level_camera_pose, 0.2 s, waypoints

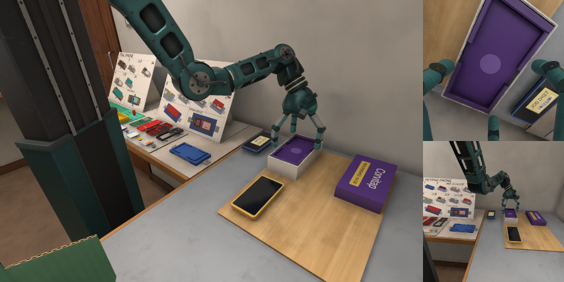R 234 356 625, -1 100 1, -73 -1 69, 119, tips 0 -69 152, 58 34 153, -59 34 153. Base. Camera 1276, -4 48 87, 100 7 0
R559589406499600501427499569119t500500500i500500500m500500500 B500500500

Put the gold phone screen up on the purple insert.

R557587404500600500427500568113t500506500i497498499m503498499
